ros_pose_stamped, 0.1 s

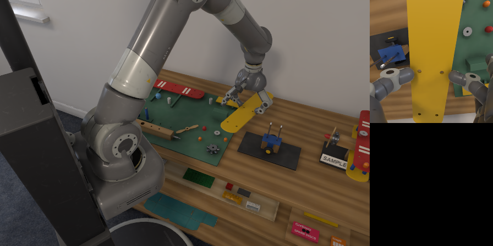R 621 63 938, 1 -5 -100, -26 96 -6, 56, tips 0 -41 164, 30 100 175, 0 39 164, -30 95 177. Base. Camera -50 -518 1636, 40 63 -67, 84 -55 -2
pose: {position: {x: 0.6213, y: 0.0634, z: 0.9382}, orientation: {x: -0.132, y: 0.991, z: -0.028, w: 0.002}}
gripper: {position: 0.0561}
thumb: {thumb_x: 0.0000, thumb_y: -0.0407, thumb_z: 0.1635}
index: {index_x: 0.0303, index_y: 0.0995, index_z: 0.1747}
middle: {middle_x: 0.0000, middle_y: 0.0388, middle_z: 0.1645}
ring: {ring_x: -0.0303, ring_y: 0.0947, ring_z: 0.1766}
base: {forward: 0.0000, left: 0.0000, turn_left: 0.000}

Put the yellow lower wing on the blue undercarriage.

pose: {position: {x: 0.6425, y: 0.0264, z: 0.9432}, orientation: {x: -0.203, y: 0.979, z: -0.030, w: 0.007}}
gripper: {position: 0.0410}
thumb: {thumb_x: 0.0000, thumb_y: -0.0326, thumb_z: 0.1606}
index: {index_x: 0.0303, index_y: 0.0991, index_z: 0.1749}
middle: {middle_x: 0.0000, middle_y: 0.0270, middle_z: 0.1613}
ring: {ring_x: -0.0303, ring_y: 0.0946, ring_z: 0.1766}
